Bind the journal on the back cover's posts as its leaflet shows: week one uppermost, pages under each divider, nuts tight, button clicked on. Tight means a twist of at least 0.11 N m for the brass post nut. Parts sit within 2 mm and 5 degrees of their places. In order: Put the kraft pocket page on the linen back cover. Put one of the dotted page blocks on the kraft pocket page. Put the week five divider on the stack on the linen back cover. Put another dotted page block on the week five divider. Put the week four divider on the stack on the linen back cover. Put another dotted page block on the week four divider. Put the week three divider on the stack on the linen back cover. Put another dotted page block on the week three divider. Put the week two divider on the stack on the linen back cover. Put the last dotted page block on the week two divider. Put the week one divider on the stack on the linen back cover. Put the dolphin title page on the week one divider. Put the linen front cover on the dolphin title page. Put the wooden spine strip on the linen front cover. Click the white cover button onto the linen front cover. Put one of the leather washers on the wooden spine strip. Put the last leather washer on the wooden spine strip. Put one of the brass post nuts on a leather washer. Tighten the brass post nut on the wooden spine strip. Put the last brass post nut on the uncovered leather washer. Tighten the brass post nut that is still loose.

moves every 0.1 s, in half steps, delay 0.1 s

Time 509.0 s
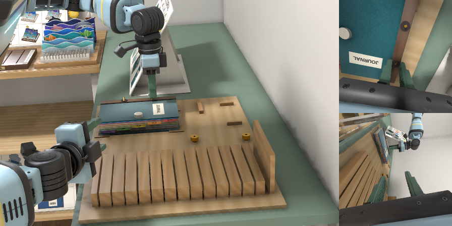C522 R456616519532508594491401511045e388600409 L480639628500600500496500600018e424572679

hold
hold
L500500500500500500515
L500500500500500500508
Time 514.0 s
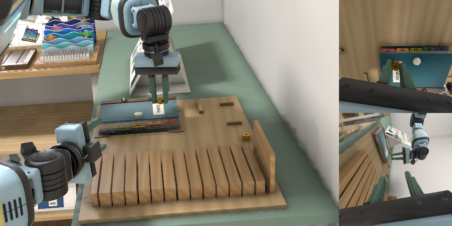C522 R456616519532508594491401511045e387600409 L482631601500600500401500511020e438576669

L432500582500460500500
L432498582502460500500
L429498583501460502500
L435498576500462502500
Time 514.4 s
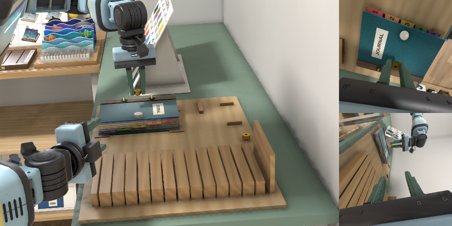C522 R456616519532508594491401511045e387600409 L466631619501600500402501480020e417572682

L461500548500476500500
hold
L500500500
hold
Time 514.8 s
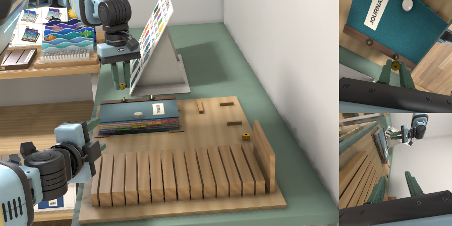C522 R455616519532508594491401511045e387600409 L459631628500600500406500466020e409569686

L500502500
L502512499
L503524495e509502496
L503526495
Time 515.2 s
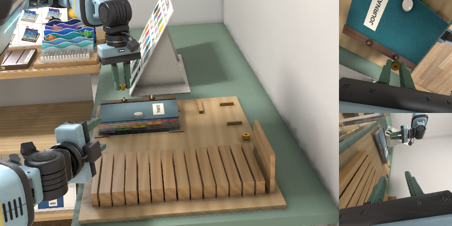C522 R455616519532508594491401511045e388600409 L459633627500600500406500467020e410570685

L500520498
L498518500
L500514500
L500510500
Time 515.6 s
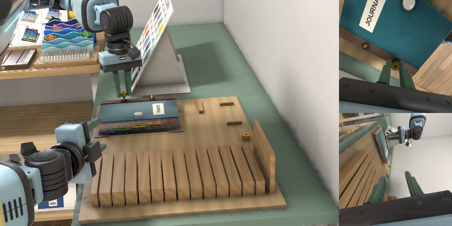C522 R455616519532508594491401511045e388600409 L459637627500600500406500467020e411571685

L500508500
L500506500
hold
hold
L502506500500546500500
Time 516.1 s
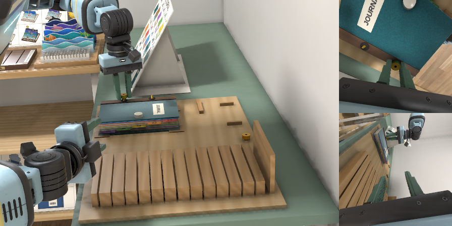C522 R455616519532508594491401511045e388600409 L459638627500600500406500467020e411571685

L502506500500592500500
L502506500500608500500
L500506500500610500500
L500506500500610500500e504494499
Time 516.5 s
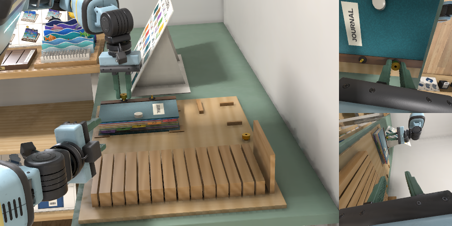C522 R455616519532508594491401511045e387600409 L459638627500600500404500530020e411571685

L500506500500610500500
L500506500500610500500
L500506500500610500500
L500506500500610498500
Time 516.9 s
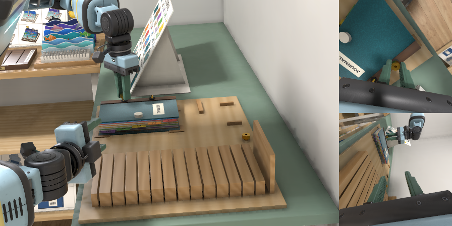C522 R455616519532508594491401511045e388600409 L459638627500600500457500590020e411570685

L500506500502610499500e504494499
L500506500502610500500
L500506500502610500500
L500506500500610500500
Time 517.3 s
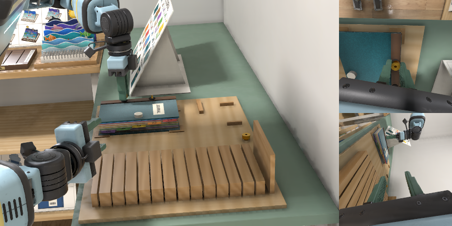C522 R455616519532508594491401511045e388600409 L459638627500600500537500593020e411569685

L500504500500610500500
L500504500502610500500e504492501
L500504502502610500500
L500504502500610498500
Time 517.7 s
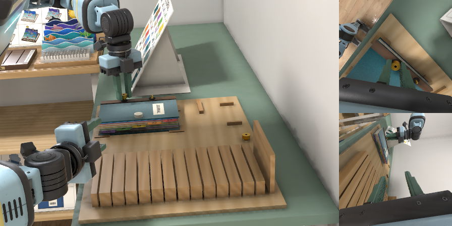C522 R455616519532508594491401511045e388600409 L459638626500600500593500536020e412568685

L500504502500610498500
L500504502502610500500
L500504502502610499500
L500504502500610498500e502492499
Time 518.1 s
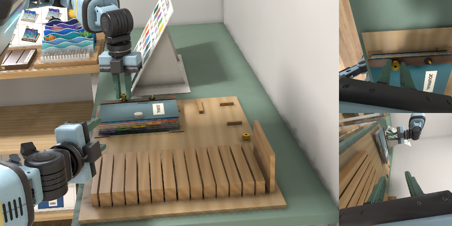C522 R455616519532508594491401511045e388600409 L459638626500600500590500456020e411568685

L500504502502610500500
L501504502502610500500
L501504502500610500500
L501504502500610498500
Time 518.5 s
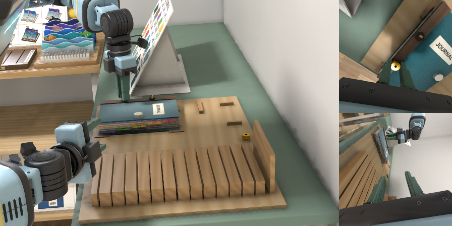C522 R455616519532508594491401511045e388600409 L459638627500600500529500404020e412567685

L502504500500610498500
L502504500502608500500e504494501
L502504500502602500515
L502504500500564500508
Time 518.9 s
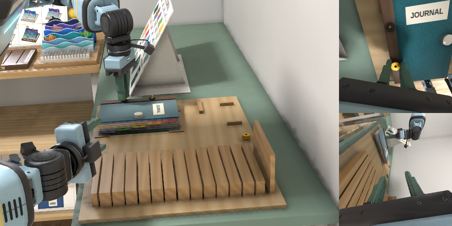C522 R455616519532508594491401511045e388600409 L459638627500600500451500413020e412566685

L502504500500524500500
hold
hold
hold
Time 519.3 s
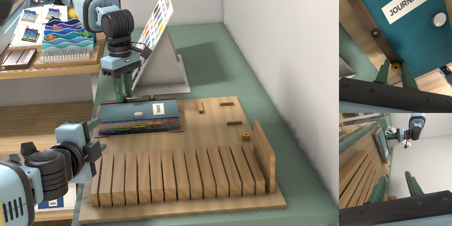C522 R456616519532508594491401511045e388600409 L459639627500600500435500424028e413567685

L500500500500454500500
L500500500500408500500
L500498500500390500500
L500498500500390500500e497496503
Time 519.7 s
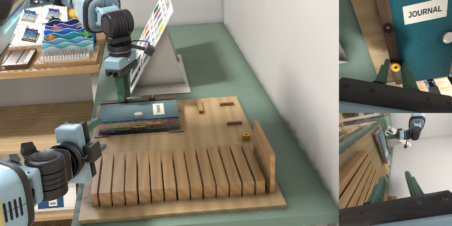C522 R456616519532508594491401511045e388600409 L459639627499600500484500401028e412568685

L500500500500390500500
L500500500500390500500
L498500500500390500500
L500500500500390500500
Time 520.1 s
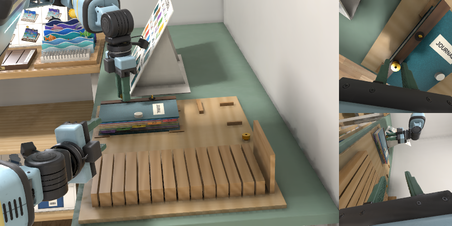C522 R456616519532508594491401511045e388600409 L459638627500600500562500422028e412568685

L500500500500390500500
L500500500500390500500e500496502
L500500500498390500500
L500500500500390500500
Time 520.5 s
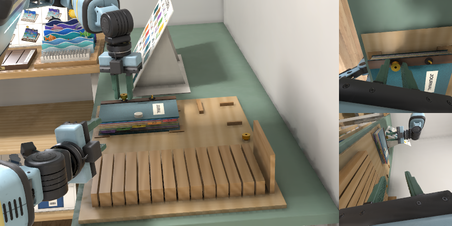C522 R456616519532508594491401511045e388600409 L459638627500600500600500494028e411568685

L500500500500390500500
L500500500500390500500
L500500500498388500500
L499500498498390500500e500498500
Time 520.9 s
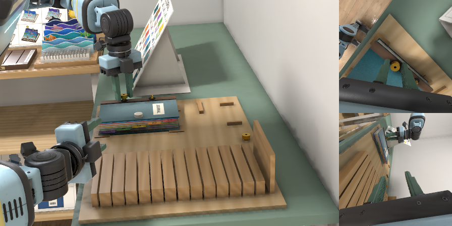C522 R456616519532508594491401511045e388600409 L459639627500600500571500570028e411570685

L500500500500390502500
L500500500500390502500
L500502500498390500500
L500500500498390500500
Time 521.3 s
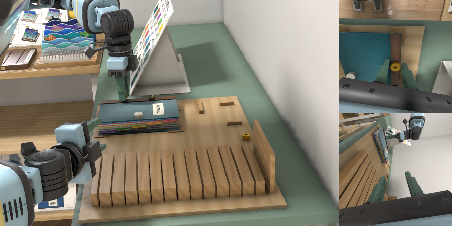C522 R456616519532508594491401511045e388600409 L459639627500600500496500600028e411570685

L500500500500390500500e500498502
L500500500500390500500
L500500498500390500500
L500500500500390500500
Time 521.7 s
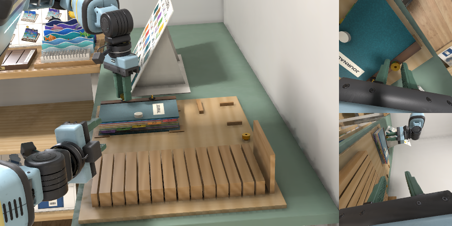C522 R456616519532508594491401511045e388600409 L459639627500600500423500564028e411571685

L500500500498390500500
L500500500498398500472e498498501
L500500500500436500500
L500500500500478500500
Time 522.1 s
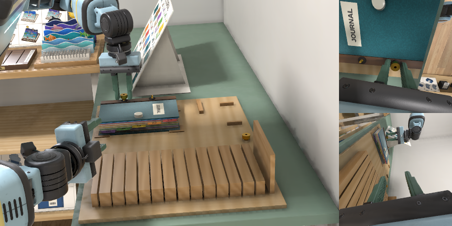C522 R456616519532508594491401511045e388600409 L459639627500600500400500501020e411571685

hold
L500500500500500500500
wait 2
L500500500500546500500
L500500500500594500500
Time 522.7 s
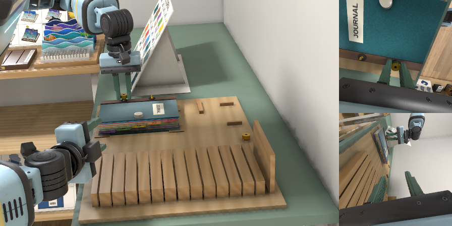C522 R456616519532508594491401511045e388600409 L459639627500600500401500513019e411571685

L500500500500610500500
L500500500500610500500
L500500500502610500500e504492501
L500500500502610499500
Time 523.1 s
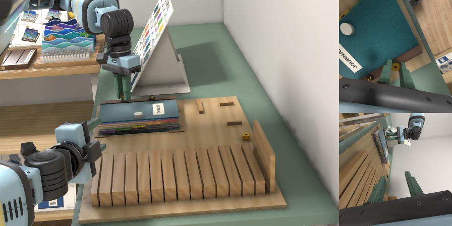C522 R456616519532508594491401511045e388600409 L459639627500600500443500582019e411570685

L500500500500610500500
L500500500500610500500
L500500500500610500500
L500500500500610500500e502492500
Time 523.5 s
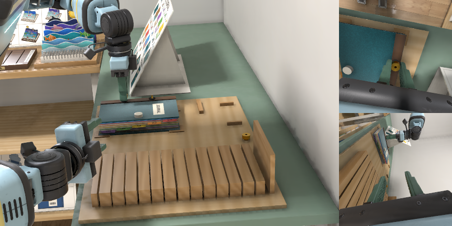C522 R456616519532508594491401511045e388600409 L459639627500600500522500597019e411570685

L500500500502610499500
L500500500502610499500
L500500500500610500500
L500500500500610500500
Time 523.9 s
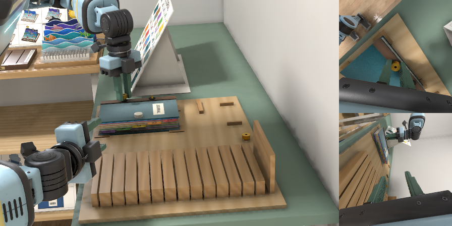C522 R456616519532508594491401511045e388600409 L459639627500600500587500549019e411569685

L500500500502610500500e504492501
L500500500502610499500
L500500500500610498500
L500500500500610500500
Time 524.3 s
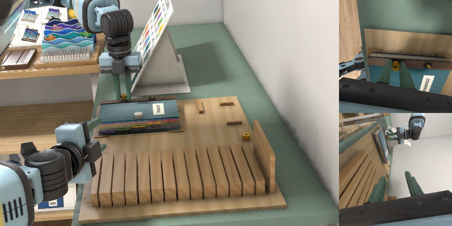C522 R456616519532508594491401511045e388600409 L459639627500600500595500468019e412568685

L500500500500610500500
L500500500500610498500
L500500500500610498500e502494499
L500500500502610500500
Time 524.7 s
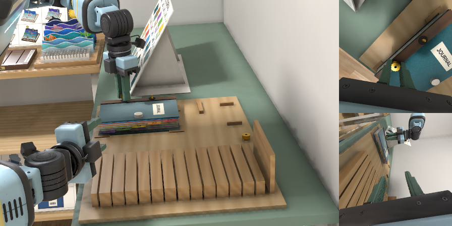C522 R456616519532508594491401511045e388600409 L459639627500600500540500408019e412568685

L500500500500612500500
L500498500500610500500
L500498500500610500500e502492500
L500498500500604500515
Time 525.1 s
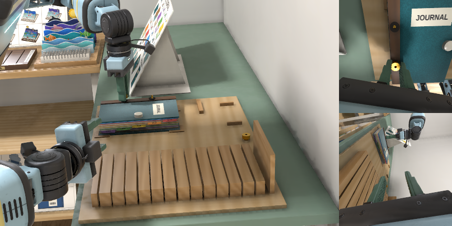C522 R456616519532508594491401511045e388600409 L459639627500600500459500409019e412567685

L500498500500564498509
L500498500500522498500
hold
hold
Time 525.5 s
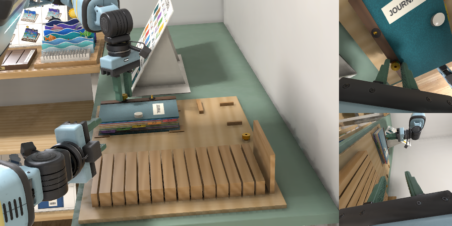C522 R456616519532508594491401511045e388600409 L459638627500600500435500424028e412566685

L500502500
hold
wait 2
L500500500500454502500
L500500500500408502500
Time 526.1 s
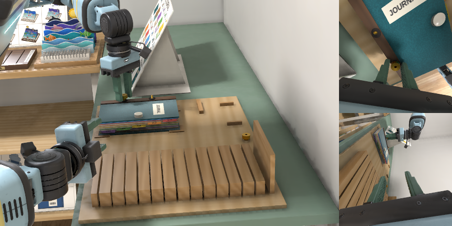C522 R456616519532508594491401511045e388600409 L459639627500600500438500421028e412567685

L500500500500390500500
L500500500500390500500e500500500
L500500500500390500500
L502498500500390500500
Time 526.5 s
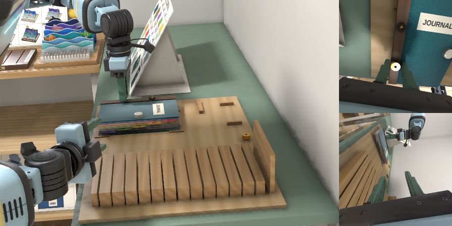C522 R456616519532508594491401511045e388600409 L459639627500600500515500401028e412567685

L500500500500390500500
L500500500500390500500e500496502
L500500500500390500500
L500500500498390500500
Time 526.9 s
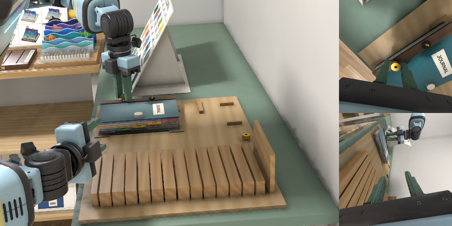C522 R456616519532508594491401511045e388600409 L459638627500600500583500445028e412568685

L500500500498390500500
L500500500500390500500
L500500500500390502500
L500500500500390500500e502500499
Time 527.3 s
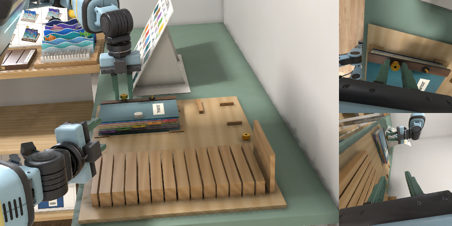C522 R455616519532508594491401511045e388600409 L459639627500600500597500525028e411569685

L500500500500390500500
L500500500498390500500
L500500500498390501500
L500500500500390502500
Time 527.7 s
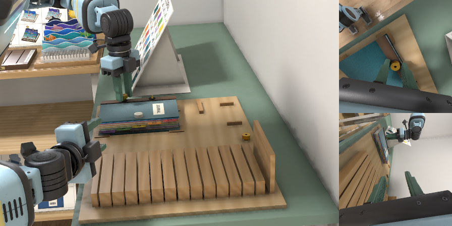C522 R456616519532508594491401511045e388600409 L459639627500600500547500588028e411570685

L500500500500390500500e502500499
L500500500500390500500
L500500500498390500500
L498502500498390500500
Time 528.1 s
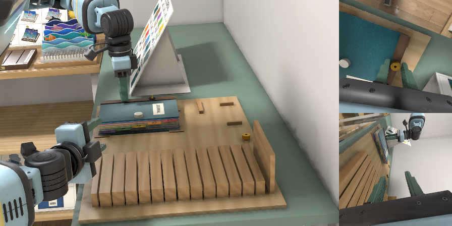C522 R456616519532508594491401511045e388600409 L459638627500600500466500594028e411570685

L500500500500390500500e500500500
L500500500500390500500
L500500500500390500500
L500500500500398500500
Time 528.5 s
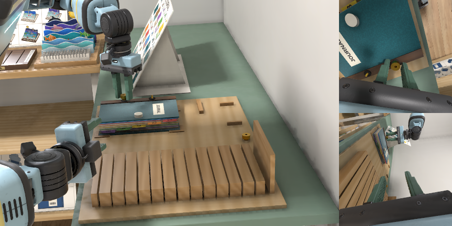C522 R456616519532508594491401511045e388600409 L459639627500600500407500537028e411571685

L500500500498436500500
L500500500498476500500
hold
L500500500500502500472
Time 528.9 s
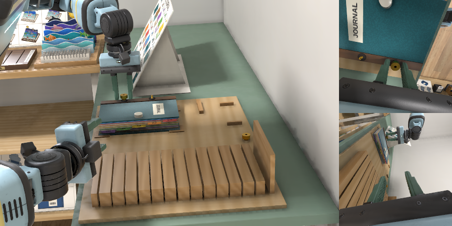C522 R456616519532508594491401511045e388600409 L459639627500600500400500499028e410572685

hold
hold
hold
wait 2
L500500500502546500500e504494501
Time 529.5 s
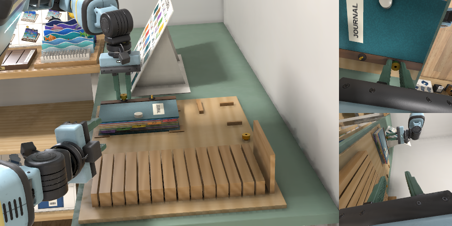C522 R456616519532508594491401511045e388600409 L459639627500600500400500500019e410572685

L500500500502592500500
L500500500500608500500
L500500500500610500500
L500500500502610500500
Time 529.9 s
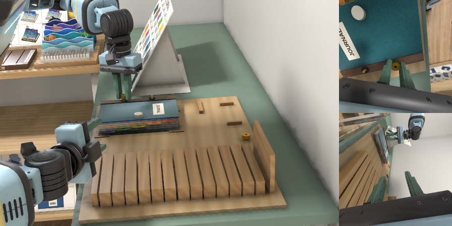C522 R456616519532508594491401511045e388600409 L459639627500600500420500560019e411571685

L500500500502610500500e504490501
L500500500500610500500
L500500500500610500500
L500500500502610500500
